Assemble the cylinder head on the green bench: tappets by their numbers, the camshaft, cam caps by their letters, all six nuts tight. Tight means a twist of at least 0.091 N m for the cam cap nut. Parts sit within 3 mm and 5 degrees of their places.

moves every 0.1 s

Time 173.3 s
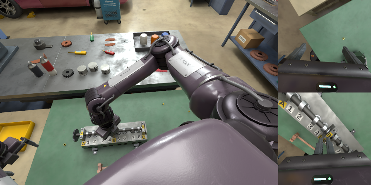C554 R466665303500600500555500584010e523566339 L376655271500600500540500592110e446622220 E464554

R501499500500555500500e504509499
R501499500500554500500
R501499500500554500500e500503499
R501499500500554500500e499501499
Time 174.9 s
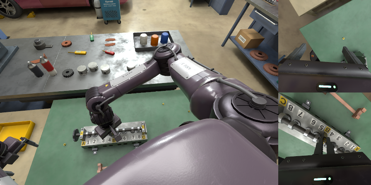C554 R466665303500600500423500436010e526572338 L376655271500600500540500592110e446622220 E464554

R501500500500532500508e508522494
R501500500500511500500
hold
hold
R501499498500500500500
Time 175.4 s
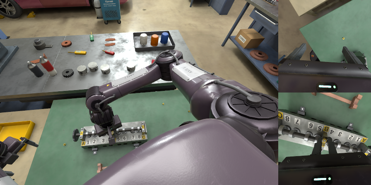C554 R466665304500600500412500452018e528578337 L376655271500600500540500592110e446622220 E464554

hold
hold
hold
R501500499500476500500e493485504
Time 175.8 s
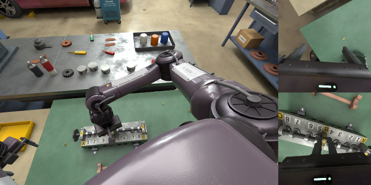C554 R466665303500600500415500447018e528578337 L376655271500600500540500592110e446622220 E464554

R501500499500453500500
R500499500500447500500
R501499499500446500500e494486503
R501499499500445500500
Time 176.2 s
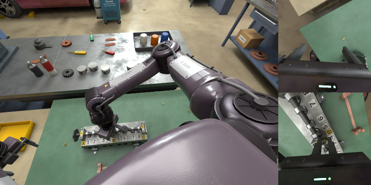C554 R466665303500600500471500404018e525570338 L376655271500600500540500592110e446622220 E464554

R501499500500446500500
R500499500500446500500
R501499499500446500500e492485501
R501499499500446500500
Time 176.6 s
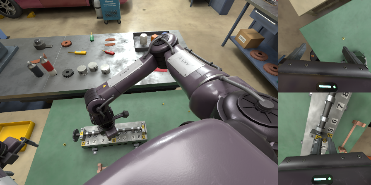C554 R466665303500600500560500420018e522565339 L376655271500600500540500592110e446622220 E464554

R500499500500446500500
R501500499500446500500
R501500499500446500500
R501499499500446500500
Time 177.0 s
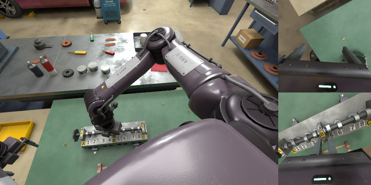C554 R466665303500600500600500491018e519559339 L376655271500600500540500592110e446622220 E464554

R501499500500446500500
R501499500500445500500
R501499499500445500500
R501499499500446500500e490484497
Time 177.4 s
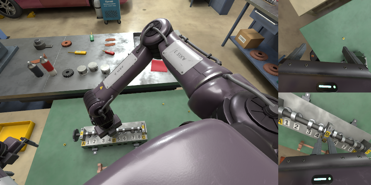C554 R466665303500600500573499568018e515554338 L376655271500600500540500592110e446622220 E464554

R501499499499446500500
R500499500500446500500e497495499 Le498500500
R501500500500446500500e499500500
R502500500500446500500e499499500
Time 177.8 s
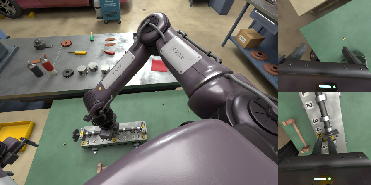C554 R466665304500600500498500600018e513550337 L376655271500600500540500592110e446622220 E464554

R501499499500446500500e498498500
R501499499500446500500e500501501
R501500499499446500500e500501501
R501500500499446500500e501501501
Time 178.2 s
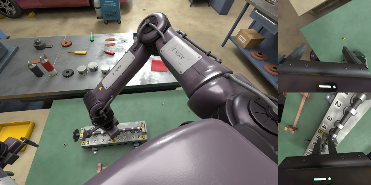C554 R466665303500600500432500573018e513550337 L376655271500600500540500592110e446622220 E464554

R500499500500446500500e500501501
R501499500500445500500e499500500
R501499499500445500500
R501500499500446500500
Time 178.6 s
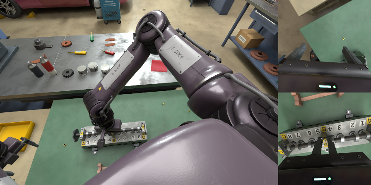C554 R466665303500600500401500488018e512548337 L376655271500600500540500592110e446622220 E464554

R500499499500450500500
R501499499500469500500
hold
hold
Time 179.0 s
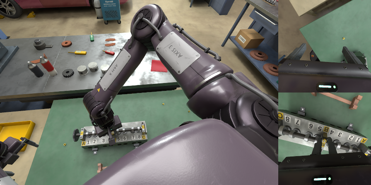C554 R466665303500600500412501452018e509544335 L376655271500600500540500592110e446622220 E464554

R501500500500500500483
hold
hold
hold
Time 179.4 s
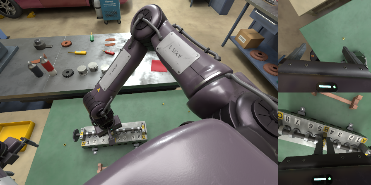C554 R466666303501600500413501452010e509544335 L376655271500600500540500592110e446622220 E464554

hold
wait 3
R501499499500523501500
R501499499500547501500
R501499499500554501500
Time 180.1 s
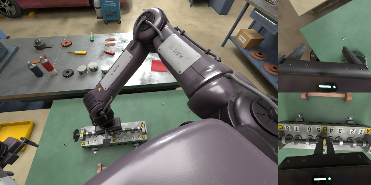C554 R466665303500600500401500485010e511547336 L376655271500600500540500592110e446622220 E464554

R501499499500554501500
R501499499500554500500
R501499499500554500500
R501499499500554501500e508513502
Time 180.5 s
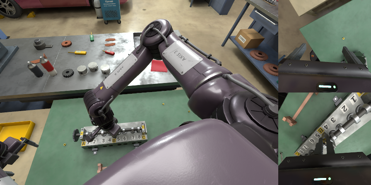C554 R466666303501600500423500563010e516555338 L376655271500600500540500592110e446622219 E464554

R501499499500554501500
R501499500500554500500
R501499500500554500500
R500499500500554500500
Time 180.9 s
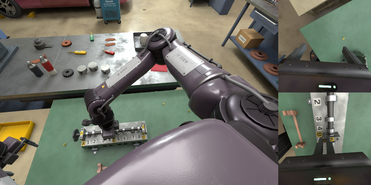C554 R466665303500600500485500599010e520561339 L376655271500600500540500592110e446622220 E464554

R500499500500554500500
R500499500500554500500
R501499500501554500500
R501499500501554500500e505510499
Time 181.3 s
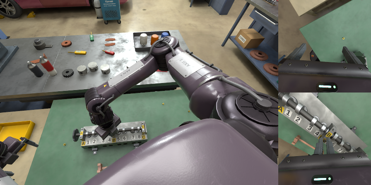C554 R466665303500600500571500571010e523568339 L376655271500600500540500592110e446622220 E464554

R501499500501555500500
R501499500500554500500e500502499
R501499500500554500500e499499500
R501499500501554500500e497497500
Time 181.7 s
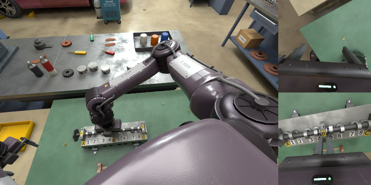C554 R466665303500600500600500495010e525570339 L376655271500600500540500592110e446622220 E464554

R501499500501554500500e499500500
R501499500500554500500e499499500
R501499500500554500500e499499500
R501499500500554500500e500503499
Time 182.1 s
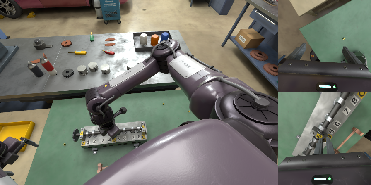C554 R466665303500600500563500422010e525570339 L376655271500600500540500592110e446622220 E464554

R501499500500555500500e499500500
R501499500500555500500
R501499500500554500500e499499500
R501499500500554500500e498498500
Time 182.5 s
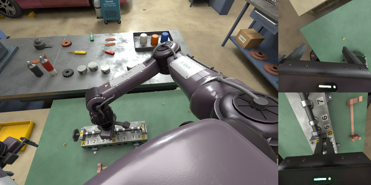C554 R466665303500600500484500401010e525570338 L376655271500600500540500592110e446622220 E464554

R501499500500554500500
R501499500500554500500
R501499500500550500510e507519495
R501499500500531500508
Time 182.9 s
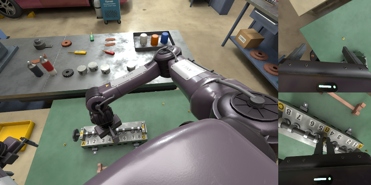C554 R466665303500600500417500444010e527576337 L376655271500600500540500592110e446622220 E464554

hold
R501499500500501500500
R501500499
hold
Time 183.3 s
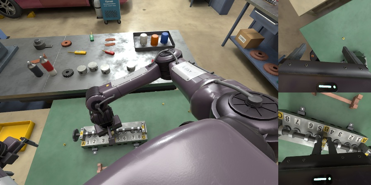C554 R466665304500600500412500452018e527577337 L376655271500600500540500592110e446622220 E464554

hold
hold
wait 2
R501499499500477500500e494487503
R501499499500454500500
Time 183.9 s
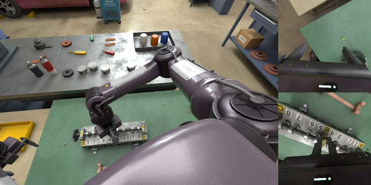C554 R466665304500600500427500432018e526575337 L376655271500600500540500592110e446622220 E464554

R500499499500446500500e493486503
R501500499500446500500
R501499499500446500500e493486502
R501499499500446500500
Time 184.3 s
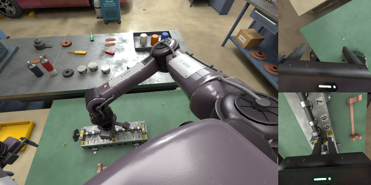C554 R466666303500600500491500400018e524568339 L376655271500600500540500592110e446622220 E464554

R501499499500446500500
R501499500500446500500e492485501
R501499500500446500500e494488501
R501499500500445500500
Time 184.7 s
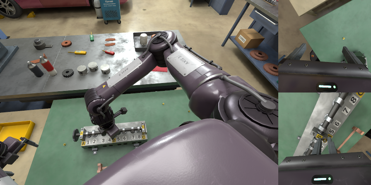C554 R466665304500600500575500434018e521563339 L376655271500600500540500592110e446622220 E464554

R501500499500446500500
R501500499500446500500
R501499499500446500500
R501499499500446500500e490484498
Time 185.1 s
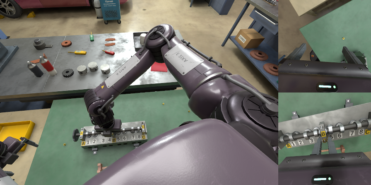C554 R466665303500600500599500512018e518558339 L376655271500600500540500592110e446622220 E464554

R501499499500445500500
R500499500500445500500
R500500500500446500500e489484497
R501499499500447500500e493490498
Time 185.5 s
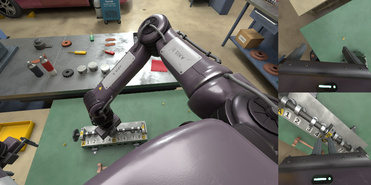C554 R466665304500600501557499582018e513551337 L376655271500600500540500592110e446622220 E464554

R501499499500446500500e499498500
R502500500499446500500e503502502
R501499500499446500500e501500501
R501499499500446500500e499499500
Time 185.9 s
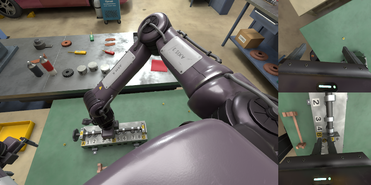C554 R466665303500600500478500597018e513550337 L376655271500600500540500592110e446622220 E464554

R501500499500446500500e497498499
R501500499500446500500e499500500
R500499500500446501500e500500501
R501499500500446501500e501500501
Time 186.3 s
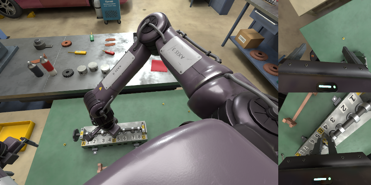C554 R466666303500600500418500558018e513549337 L376655271500600500540500592110e446622220 E464554

R501499500500445500500
R501499499500445500500
R501499499500446500500
R501500499500450500500
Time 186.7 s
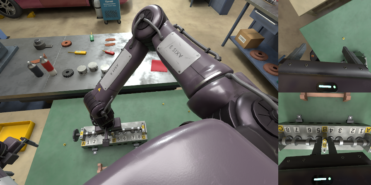C554 R466665303500600500405500468018e510545335 L376655271500600500540500592110e446622220 E464554

R501500500500469500500
hold
R501499500500499500500
R501499499500500500483
hold
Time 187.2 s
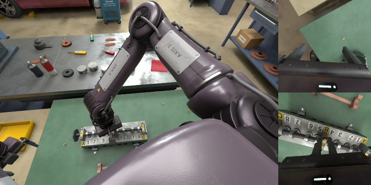C554 R466666303500600500412500452018e508542334 L376655271500600500540500592110e446622220 E464554

hold
hold
hold
hold
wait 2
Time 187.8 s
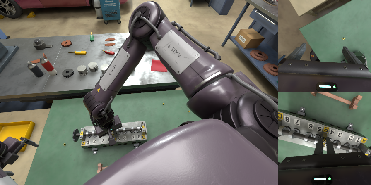C554 R466665303500600500412500452010e508542334 L376655271500600500540500592110e446622220 E464554

R501500500500523500500
R501500500500545500500
R501500500500552500500
R501500500500552500500
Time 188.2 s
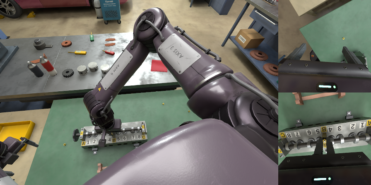C554 R466665303500600500400500504010e511547336 L376655271500600500540500592110e446622220 E464554

R501500500500552500500
R501500500500552500500
R501500500500552500500
R501500500500552500500
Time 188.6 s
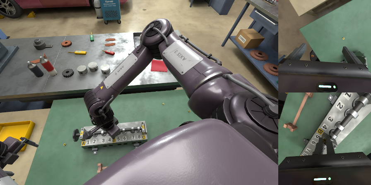C554 R466666303500600500434500575010e516555338 L376655271500600500540500592110e446622220 E464554

R501500500501552500500
R501500500501553500500
R501500500500553500500
R501500500500552500500e506512500
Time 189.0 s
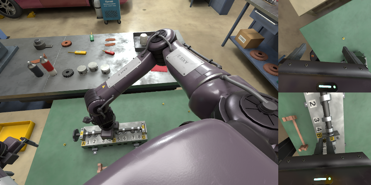C554 R466666303500600500509500600010e521562339 L376655271500600500540500592110e446622220 E464554

R501500500500552500500
R501500500501552500500
R501500500501552500500
R501500500500552500500
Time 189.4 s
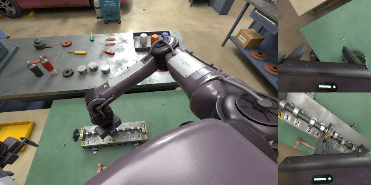C554 R466665303500600500578500563010e523568339 L376655271500600500540500592110e446622220 E464554

R501500500500553500500
R501500500500553500500e500503499
R501500500500552500500e497497500
R501500500500552500500e500500500
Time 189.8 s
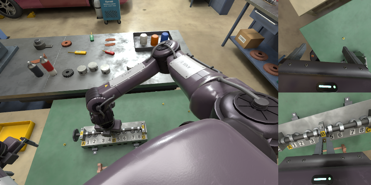C554 R466666304500600500599500487010e525570339 L376655271500600500540500592110e446622220 E464554

R501500500500552500500e499499500
R501500500500551500500
R501500500500541500500e499502499
R501500500500532500500e496496500
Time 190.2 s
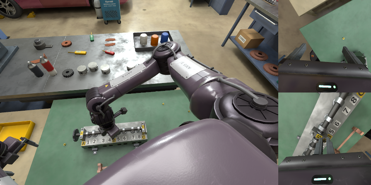C554 R466666304500600500564500424010e525571338 L376655271500600500540500592110e446622220 E464554

R501500500500528500500
R501500500500527500500
R501500500500526500500e499499500
R501500500500525500500e495492501
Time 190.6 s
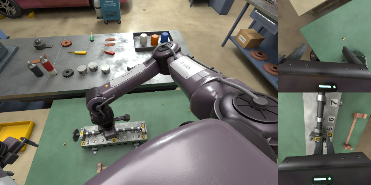C554 R466666303500600500532500405010e525571339 L376655271500600500540500592110e446622220 E464554

R501500500500516500500
hold
hold
R501500500500523500500
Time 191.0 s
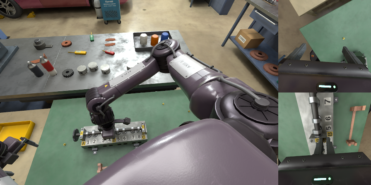C554 R466666303500600500514500401010e524569339 L376655271500600500540500592110e446622220 E464554

R501500500500543500500e501504499
R501500500500531500500
R500500500500511500500
hold
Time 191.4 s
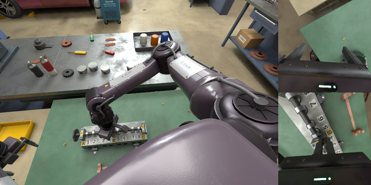C554 R466666303500600500473500404011e525571339 L376655271500600500540500592110e446622220 E464554

hold
R500500500501500500511
hold
hold
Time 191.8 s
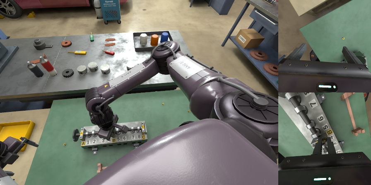C554 R466666304500600500472500404021e524571338 L376655271500600500540500592110e446622220 E464554

hold
hold
hold
R501499499500488500500
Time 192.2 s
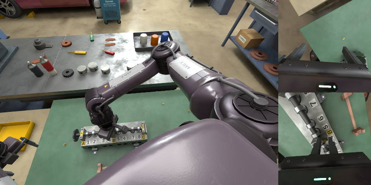C554 R466666303500600500475500403021e524571338 L376655271500600500540500592110e446622220 E464554

R501499499500468500500
R501499499500454500500e494487502
R500499499499450500500
R501495500500460500500
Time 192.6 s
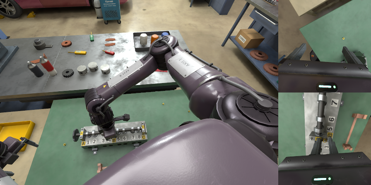C554 R466665303500600500540500408021e522566339 L376655271500600500540500592110e446622220 E464554

R504488501500480500500
R510483507500490500503
R520483515500488500500
R527487521500485500500e530481509
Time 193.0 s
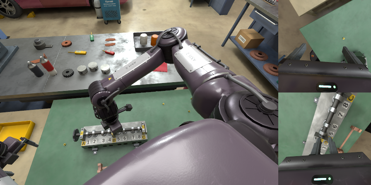C554 R472659308500600500559500420022e528561341 L376655271500600500540500592110e446622220 E464554

R530493523500483500500
R530497523500482500500
R530500523500482500500
R530502523500482500500
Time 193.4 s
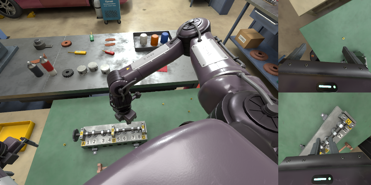C554 R484658319500600500579500439024e543555344 L376655271500600500540500592110e446622220 E464554

R530504523500482500500
R530506524500482500500
R530507523500482500500e529494496
R530509523500482500500e525494495
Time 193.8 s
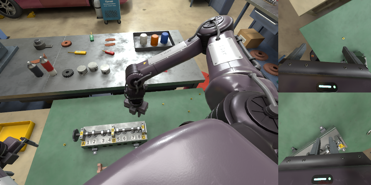C554 R496661329500600500592500460024e558553342 L376655271500600500540500592110e446622220 E464554

R529509523500482500500
R529510523501481500500
R529510523501481500500e525506491
R530511523500482500500e523506491
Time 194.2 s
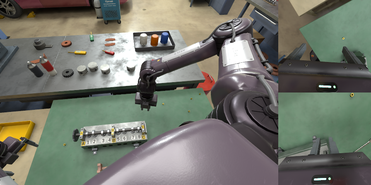C554 R510666341500600500600500490024e570553339 L376655271500600500540500592110e446622220 E464554

R530512523500482500500e519507491
R529512523500482500500e518508491
R529512523500482500500e513505493
R529512523501481500500e509501495
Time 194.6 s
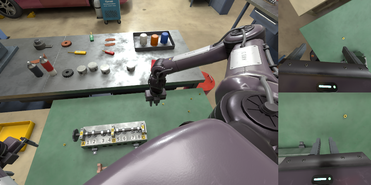C554 R523672352500600499598500518024e578555335 L376655271500600500540500592110e445622220 E464554

R529513522501481500500e508504495
R529513523501482500500
R529513522500482500500
R527516521500483500500
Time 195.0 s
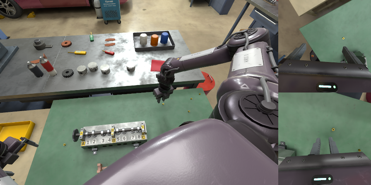C554 R536679363500600500589500545024e581557333 L376655271500600500540500592110e445622220 E464554

R524523518501485500500
R516524512501489500500e492515503
R508521505
R502514500500499500500
